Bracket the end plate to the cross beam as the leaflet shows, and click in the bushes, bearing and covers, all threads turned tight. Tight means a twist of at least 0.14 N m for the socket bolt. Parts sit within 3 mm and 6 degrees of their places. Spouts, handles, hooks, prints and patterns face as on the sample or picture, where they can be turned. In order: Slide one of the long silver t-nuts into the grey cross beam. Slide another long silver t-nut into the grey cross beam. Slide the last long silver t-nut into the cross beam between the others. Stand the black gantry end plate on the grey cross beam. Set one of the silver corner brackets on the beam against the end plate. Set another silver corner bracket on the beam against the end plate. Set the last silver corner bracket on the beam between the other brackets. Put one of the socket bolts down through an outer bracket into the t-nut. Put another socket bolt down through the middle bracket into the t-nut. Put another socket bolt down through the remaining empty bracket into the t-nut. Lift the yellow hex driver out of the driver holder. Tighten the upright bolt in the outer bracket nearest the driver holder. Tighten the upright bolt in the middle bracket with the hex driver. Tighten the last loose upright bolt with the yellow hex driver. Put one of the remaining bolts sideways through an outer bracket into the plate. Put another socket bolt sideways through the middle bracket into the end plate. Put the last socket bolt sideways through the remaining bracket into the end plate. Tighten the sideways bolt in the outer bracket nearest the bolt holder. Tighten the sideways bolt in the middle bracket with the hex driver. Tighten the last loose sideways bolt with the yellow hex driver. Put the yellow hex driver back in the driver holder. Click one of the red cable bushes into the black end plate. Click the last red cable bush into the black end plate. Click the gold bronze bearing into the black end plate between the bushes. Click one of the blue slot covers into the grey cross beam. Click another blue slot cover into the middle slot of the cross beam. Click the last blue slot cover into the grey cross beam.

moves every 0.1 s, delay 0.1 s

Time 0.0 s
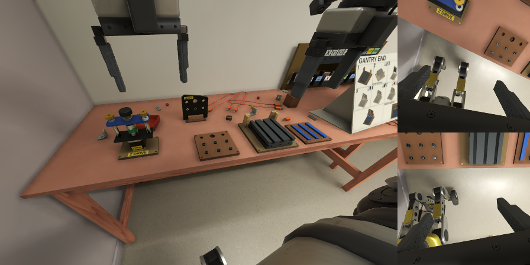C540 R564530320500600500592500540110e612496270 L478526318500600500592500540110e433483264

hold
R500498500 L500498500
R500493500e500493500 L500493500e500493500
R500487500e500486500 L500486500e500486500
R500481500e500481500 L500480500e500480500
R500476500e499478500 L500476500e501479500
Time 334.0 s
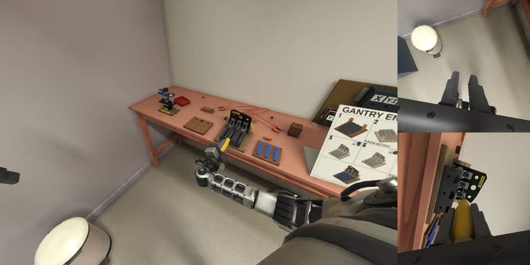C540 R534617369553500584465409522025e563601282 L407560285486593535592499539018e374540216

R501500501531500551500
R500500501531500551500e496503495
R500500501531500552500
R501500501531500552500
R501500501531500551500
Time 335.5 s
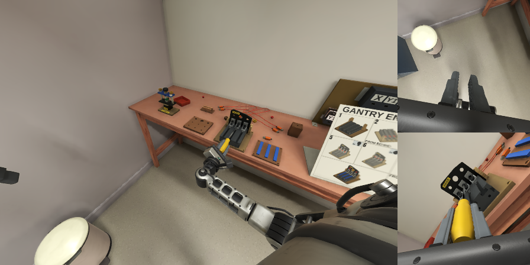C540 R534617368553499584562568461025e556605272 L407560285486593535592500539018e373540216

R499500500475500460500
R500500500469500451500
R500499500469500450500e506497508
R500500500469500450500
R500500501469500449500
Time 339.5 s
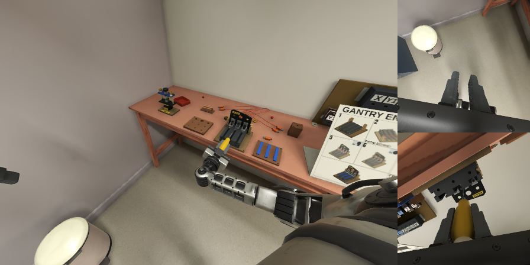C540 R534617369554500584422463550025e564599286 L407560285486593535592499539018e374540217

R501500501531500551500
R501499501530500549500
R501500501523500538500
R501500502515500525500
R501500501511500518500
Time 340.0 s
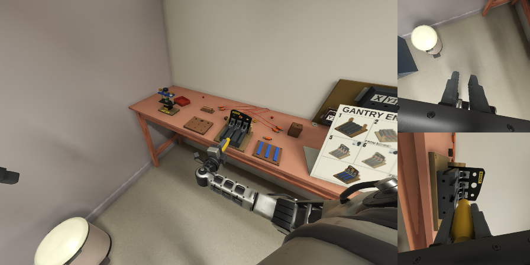C540 R534617369553500584480403513025e562601281 L407560285486593535592499539018e374540217

R501500501510500517500
R501500501510500517500
R500500502511500519500e499500501
R501500502519500531500
R501500501527500544500
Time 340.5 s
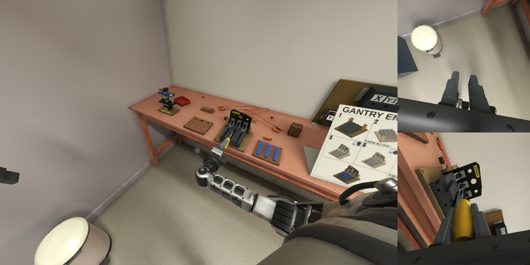C540 R534617369554500584514401491025e561602280 L407560285486593535592500539018e374540217

R501500501530500550500
R501500501531500551500
R501500501531500551500
R501500501531500551500
R501500501531499551500e498502496
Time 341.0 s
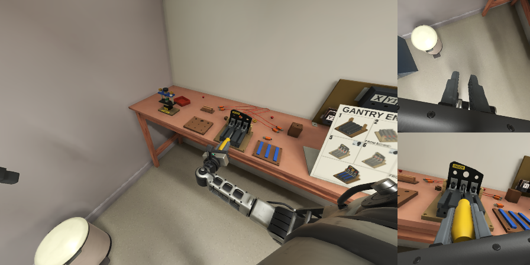C540 R534616369554500584580468449025e558604276 L407560285486593535592500539018e374540217

R501501501532499551500
R501501501532499551500
R501500501529499548500
R499500500518499531500
R498500498507500512500
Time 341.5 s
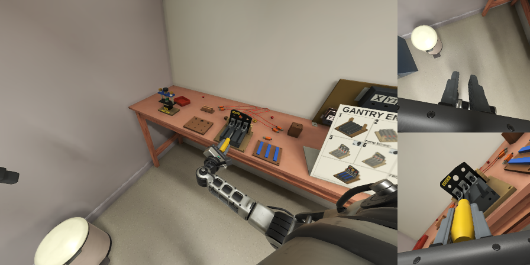C540 R535616369554499584564565460025e556605273 L407560285486593535592500539018e374540217

R497500496
R496500494498499497500
R495500494487500479500
R497500497475500460500
R500500501469500451500e506497507
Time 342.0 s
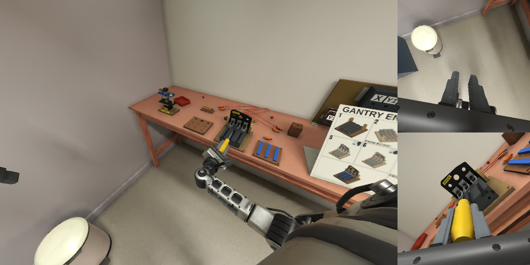C540 R533616368554499584573550454025e556605272 L407560285486593535592500539018e374540217

R500500501468500450500
R499500500469500450500
R500500500469500449500
R500500501468500449500
R500500501468500449500
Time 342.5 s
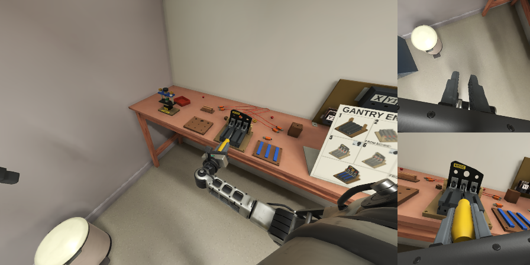C540 R533617368553500585571446455025e558604275 L407560285486593535592500539018e374540216

R500500500469500449500e506497509
R500500500469500449500
R500500500469500450500
R500500500468501450500
R500500500468500449500
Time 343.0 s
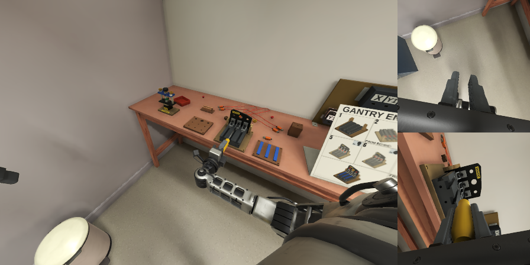C540 R533617368554500584492400505025e561602279 L407560285486593535592500539018e373540216

R500501500468500449500
R500501500469500449500e506494511
R500500500469500449500
R501500500468500449500
R501500500468500450500
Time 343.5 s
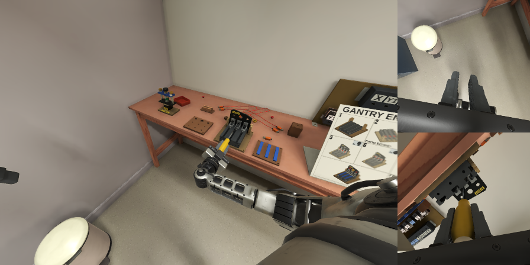C540 R533617368554500584421464550025e563600284 L407560285486593535592500539018e374540216

R501499500469500450500
R500500500469500449500
R500500500468500449500
R500499500468500449500
R500499499468500450500
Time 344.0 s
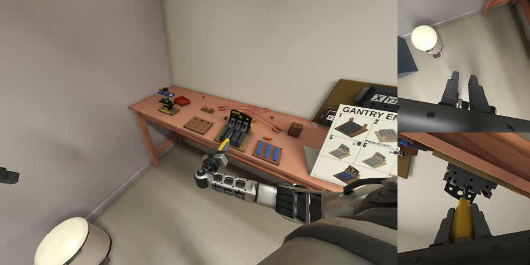C540 R534617368554500584438567540025e565597289 L407560285486593535592500539018e374540216

R501500500471500453500
R501500502482500470500
R502500503493500489500
R503499504
R503499505500500500500
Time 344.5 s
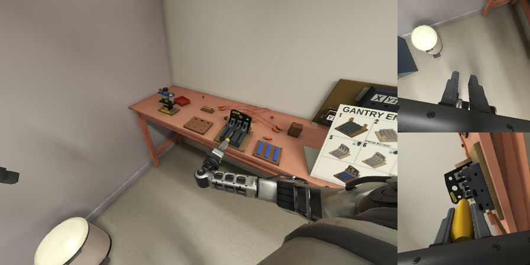C540 R534617368554500584484598510025e567594293 L407560285486593535592500539018e374540216

R502500504
hold
hold
R501500502510500516500
R501500502520500532500
R501500502525500539500
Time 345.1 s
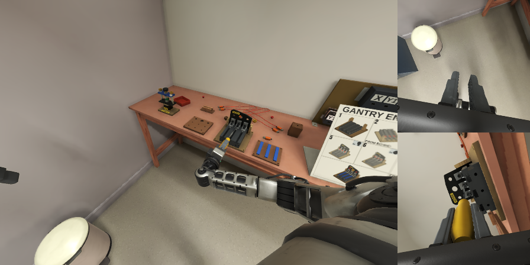C540 R535617369554500584476596516025e567594293 L407560285486593535592500539018e374540217

R501500502524500538500e499503495
R501500502517500527500
R501500502509500514500
R501500502504500507500
R501500502503500505500
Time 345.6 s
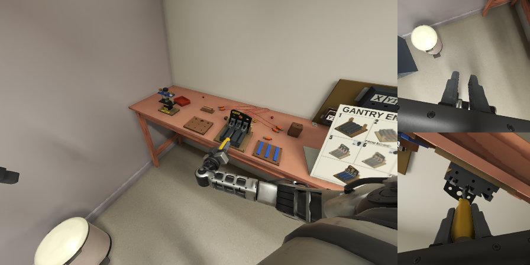C540 R535617369554500584435563542025e566596290 L407560285486593535592499539018e374540217

R501500502503500505500
R501500502504500506500
R501500501505500508500
R501500501507500510500
R501500501508500512500
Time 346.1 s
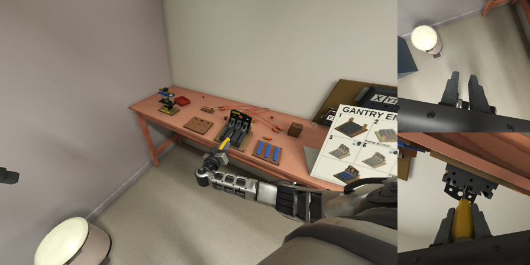C540 R535617369554500584430555545025e566596290 L407560285486593535592500539018e374540217

R501499502508500513500
R500499502508500513500
R500500502508500513500
R501500502508500512500
R501500501508500512500
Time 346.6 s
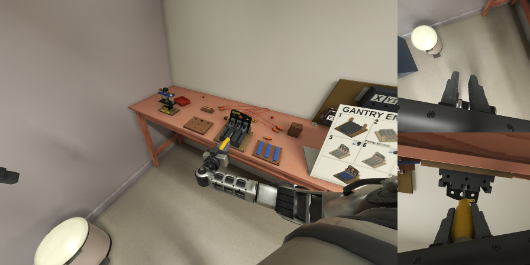C540 R534617369554500584420533551025e565597288 L407560285486593535592500539018e374540217

R501500501508500513500
R500499501508500513500
R500499502508500513500
R500500502508500512500
R501500501506500510500
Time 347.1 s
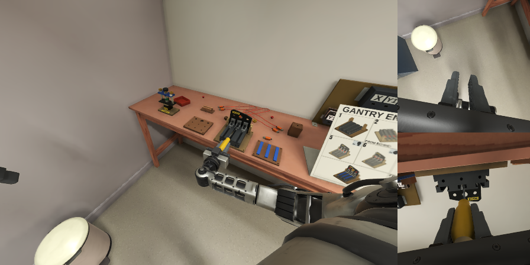C540 R534617369554500584416509554025e565598287 L407560285486593535592500539018e374540217

R501499501504500507500
R501500501503500506500
R500500502503500505500
R500500502503500505500
R500500501504500506500
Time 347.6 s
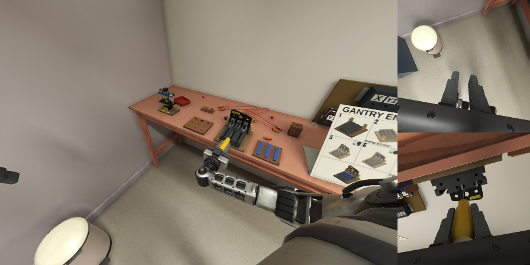C540 R535617369554500584416497554025e565598286 L407560285486593535592499539018e374540217

R501500501505500509500
R501500501507500511500
R500500501508500513500
R500500501508500513500
R500500501508500513500
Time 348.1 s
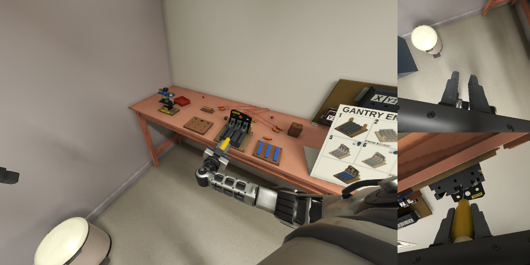C540 R535617369554500584417480553025e564599285 L407560285486593535592500539018e374540217

R500500501508500513500
R500499501508500513500
R500499501508500513500
R500500501508500513500
R500500501508500513500
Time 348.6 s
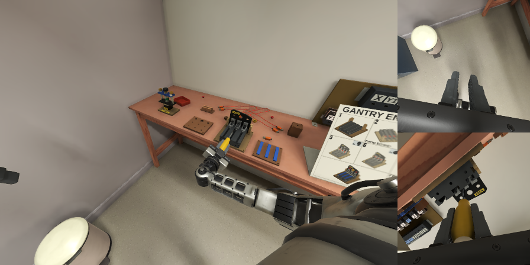C540 R534617369554500584424457548025e563600284 L407560285486593535592500539018e374540216

R500500501508500513500
R500500501508500513500
R501500501506500511500
R501500501504500508500
R501500501504500506500
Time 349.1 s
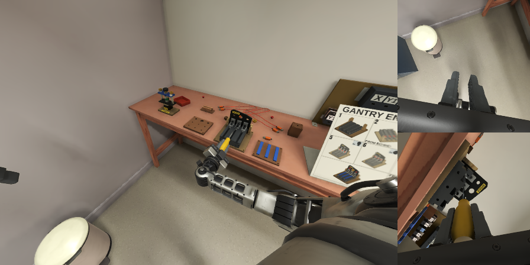C540 R534617369554500584434438542025e563600283 L407560285486593535592500539018e374540217

R500500501503500506500
R500500501503500506500
R500500501503500506500
R501500501503500505500
R501500501503500505500
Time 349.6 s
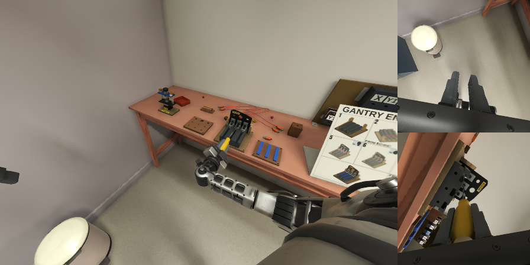C540 R534617370554500584439431539025e563600283 L407560285486593535592500539018e374540217

R501500501504500506500
R500500501504500506500
R500500501503500506500
R500500500500500500500
hold
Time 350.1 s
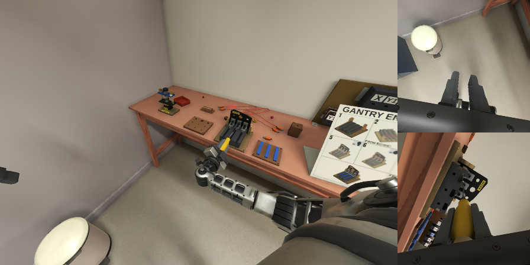C540 R534617369554500584443427536025e562601282 L407560285486593535592500539018e374540217

hold
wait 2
R500500500501500502500
R500500500502500504500
R500500500503500505500
R500500500503500505500
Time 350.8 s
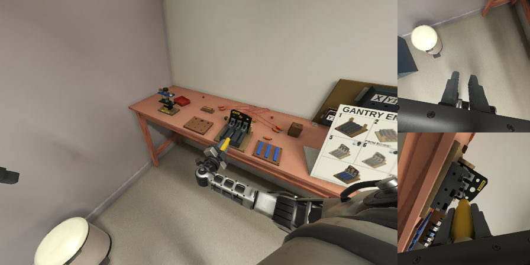C540 R534617369554500584442427536025e562601282 L407560285486593535592500539018e374540216

R500500500503500505500
R500500500503500505500
hold
hold
R500500500498500497500
R500500500494500492500
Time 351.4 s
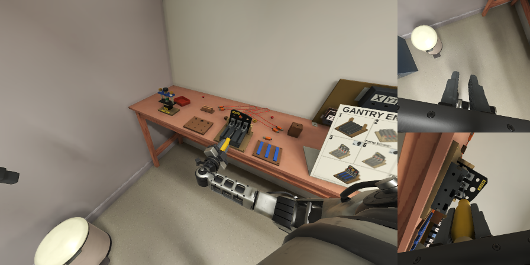C540 R534617369554500584444425535025e562601282 L407560285486593535592500539018e374540216

R499500498495500493500
R498500497
R497501496499500498500
R497500496
R498500497
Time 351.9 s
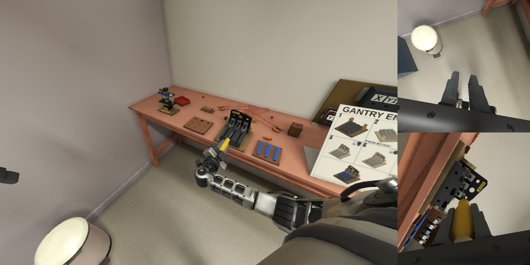C540 R534617368554500584438433540025e562601282 L407560285486593535592500539018e373540216

hold
R500500500500500499500
hold
hold
R500500499499500499500
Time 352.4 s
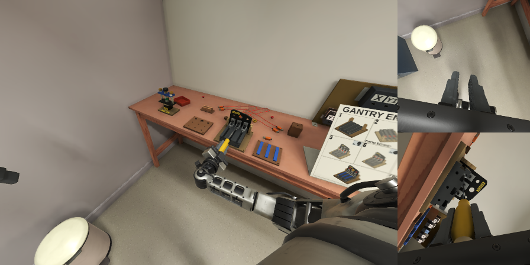C540 R533617368554499584437434540025e562601282 L407560285486593535592500539018e373540216

R500500498498500497500
R501500495494500491500
R503500493490500484500
R506500492484500474500
R509500492479500466500
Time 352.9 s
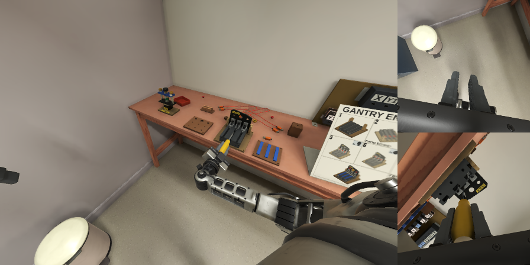C540 R534617365554500584426451547025e564601281 L407560285486593535592500539018e373540216

R511501492476500461500
R512500493475501460500
R512500494477501463500
R511500495480500468500
R507501497485500477500
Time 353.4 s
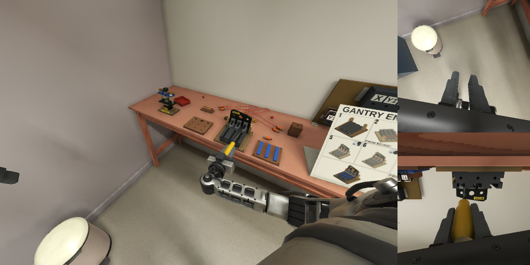C540 R540617361554500584419529552025e571599282 L407560285486593535592500539018e374540216

R504500498491500485500
R502500499496500493500
R501500500
hold
R500499500500500500500
hold
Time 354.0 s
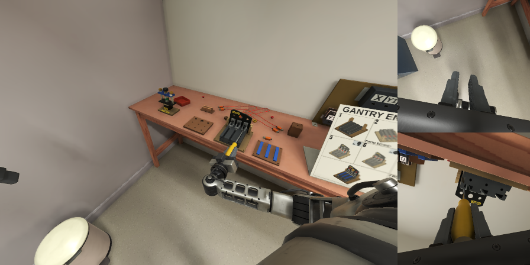C540 R541617361554500584427550547025e574597283 L407560285486593535592500539018e373540216

R500500500
hold
R499500502
R499499504
R501499505
R502499504
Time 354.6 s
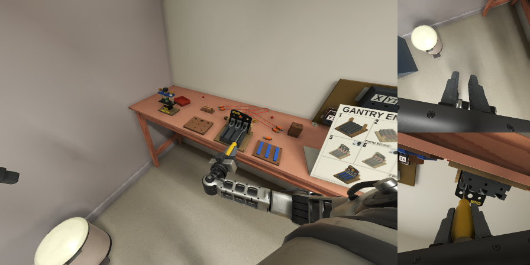C540 R541617361554500584427550547025e573597283 L407560285486593535592500539018e374540216

R503500504e502497505
R503500504
R502500503
hold
hold
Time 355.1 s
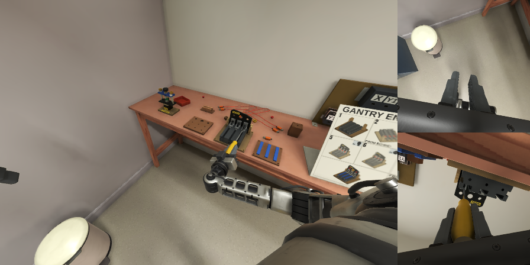C540 R542617363554500584427550547025e574596285 L407560285486593535592500539018e374540217

R500500501512500519500
R500500501524500539500
R500500501529499546500
R500500501529500546500
R500500502529500547500
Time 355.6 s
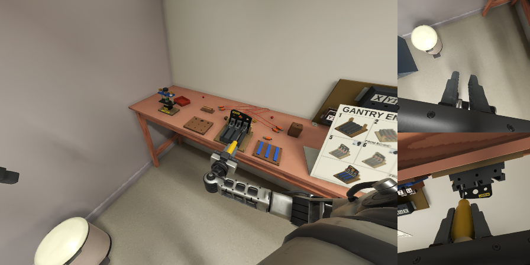C540 R542617363554500584416490553025e573598282 L407560285486593535592500539018e373540217

R500500501529499547500
R500500501529499547500
R500500501529500547500
R500500501529500547500
R500500501529499547500e497503494
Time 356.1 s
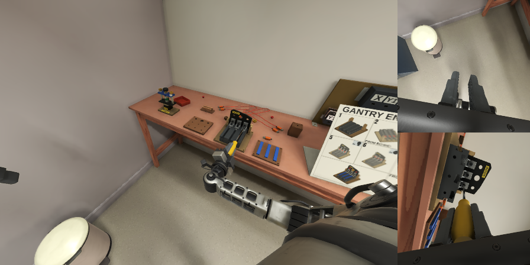C540 R542617364554499584463410523025e570601276 L407560285486593535592500539018e374540217

R500499501529499547500
R500499501529499547500
R500499501529500547500
R500500501529500547500
R501500501529499546500
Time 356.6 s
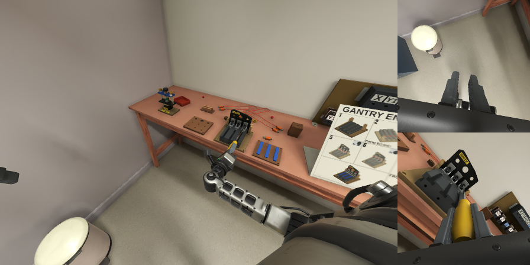C540 R542617364554499584545416471025e567603272 L407560285486593535592500539018e374540217

R501500501529499546500e498501495
R501499501529500547500
R501500501529500547500
R501500501529500547500
R501500501529500547500
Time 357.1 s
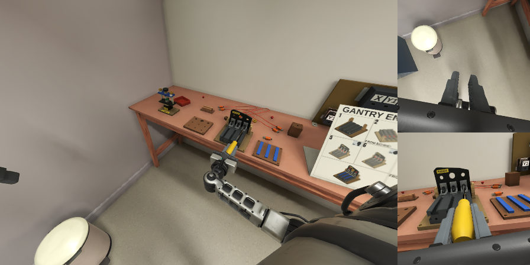C540 R542617364554499584584501446025e564605268 L407560285486593535592499539018e374540217

R501500501529500547500
R501501500527500544500e498501497
R500501499518500528500
R498501497
R497500495501500502500
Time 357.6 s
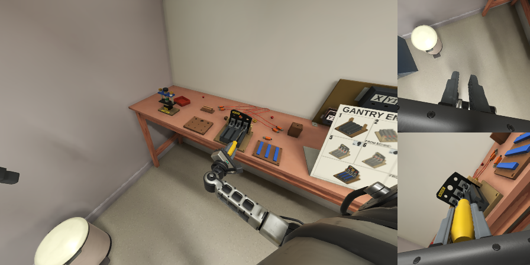C540 R542617363554499584558572463025e562605266 L407560285486593535592500539018e373540216

R497500494497500497500
R498500497487500479500
R499500499475500460500
R499499501470500451500
R499499501469500450500
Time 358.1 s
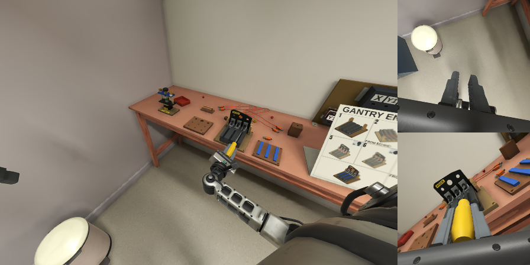C540 R541617362554499584579535450025e563605266 L407560285486593535592500539018e373540216

R500500501469500450500
R500500500468500450500e507497509
R500500500468501449500
R500500500469501449500
R499501500469500449500
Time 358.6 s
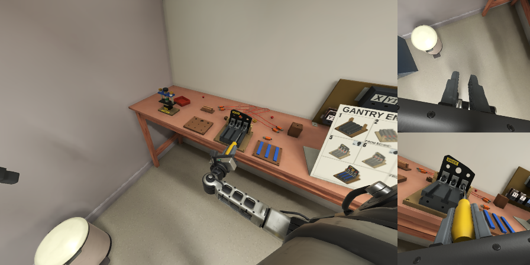C540 R541617362554499584562432460025e566604269 L407560285486593535592500539018e373540216

R500500500468500449500
R500500501468500449500
R500501500468500450500e506496510
R500501500469500449500
R500500500469500449500
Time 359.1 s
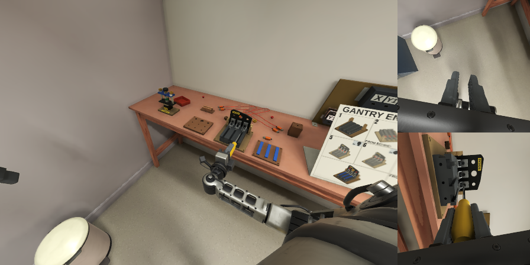C540 R541617362553500585477404514025e569602273 L407560285486593535592500539018e374540216

R501500500469501449500
R500500500468500450500
R501500500468500450500
R501500500469500449500
R500500500469500449500e505493513
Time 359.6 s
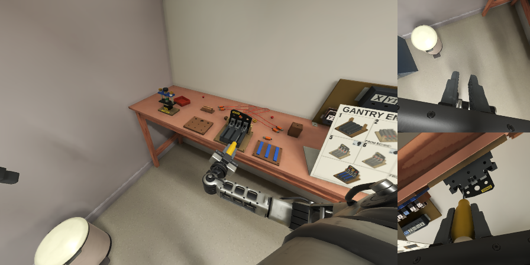C540 R541617362553500585417480552025e571600278 L407560285486593535592500539018e373540216

R500500500468500449500
R501500500468500449500
R501499499469500450500
R500499500469500450500
R500500500470500453500
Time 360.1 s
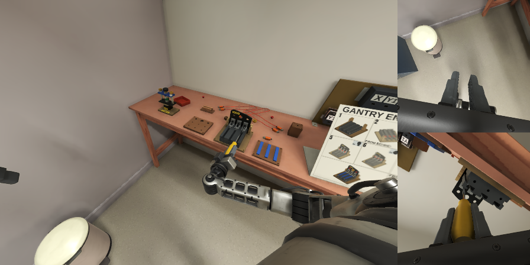C540 R541617362554500584448578533025e574597284 L407560285486593535592500539018e373540216

R501500502481501470500
R502500503493500488500
R503499504
R503499505
R503500505
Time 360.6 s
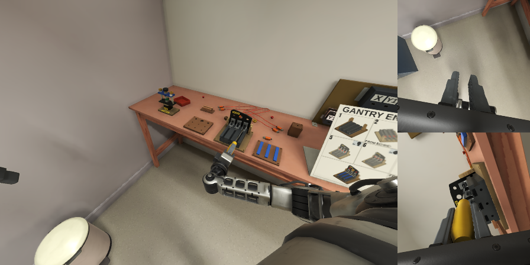C540 R542617363554500584481597512025e575595288 L407560285486593535592499539018e374540217

R503500505
hold
hold
R501499501
R499499498
hold
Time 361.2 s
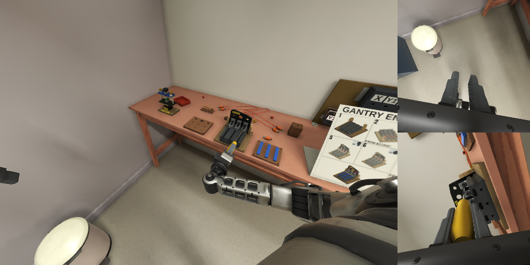C540 R542617362554500584481597512025e575595287 L407560285486593535592500539018e374540216

R499499498
R501499501
R502499503
R503500504
R502500504
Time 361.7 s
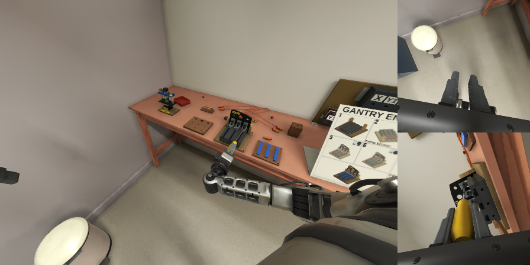C540 R542617363554500584480597513025e575595287 L407560285486593535592500539018e373540216

R502500503
hold
hold
R500500501513500521500
R500500501526500541500
R500501501531500550500
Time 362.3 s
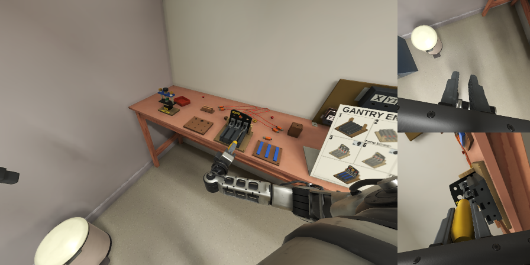C540 R542617363554500584470593519025e575595287 L407560285486593535592500539018e374540216

R500500501531500550500
R500500501531500550500
R500500501532500550500e497505492
R500500501532500550500
R500500502532500551500
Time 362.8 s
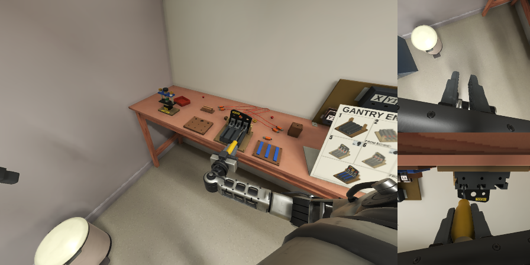C540 R542617364554500584416512553025e573598281 L407560285486593535592500539018e374540217

R500500501532500551500
R500499501532500550500
R500499501531500550500
R500499501532499550500
R500499501532500550500
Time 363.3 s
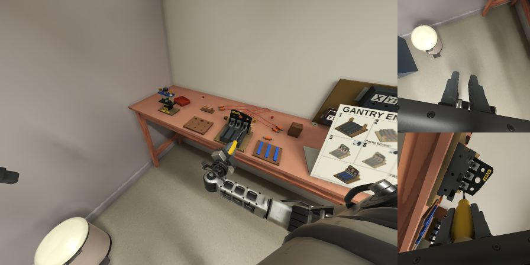C540 R542617364554500584453417530025e570601275 L407560285486593535592500539018e374540217

R500499501532500550500
R501499501532500550500e497502495
R501499501532500550500
R501499501532500550500
R501499501532500550500
